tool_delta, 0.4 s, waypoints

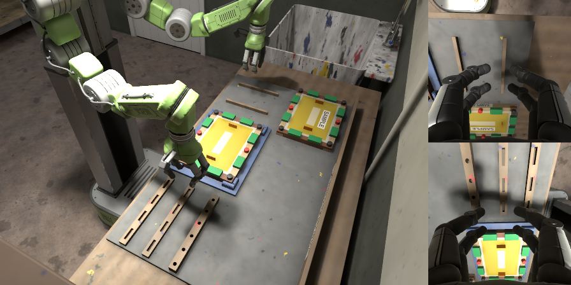R -76 673 522, 0 100 0, -89 0 45, 46, tips 18 -31 146, 18 31 147, -18 31 147, -18 -31 147. L 160 683 1076, 0 100 0, 45 0 89, 30, tips 18 23 146, 18 -23 146, -18 -23 147, -18 23 147. Base. Camera 813, 0 72 69, 100 0 0

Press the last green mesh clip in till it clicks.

done
